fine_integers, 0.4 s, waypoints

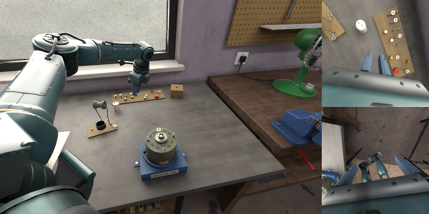R 351 -261 233, 1 0 -100, -37 -93 0, 110. L 538 485 101, -6 28 -96, 98 21 0, 19. Base. Camera 101 48 473, 66 44 -61, 55 -83 0
35078,-26139,23294,-30830,5984,-92,11000,53805,48454,10091,-18174,-22600,-2688,1854,0,0,0

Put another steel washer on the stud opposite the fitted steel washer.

35097,-26101,23297,-30830,5982,-92,11000,58124,55378,8281,-22624,-17678,-4461,1854,4,-2,-2
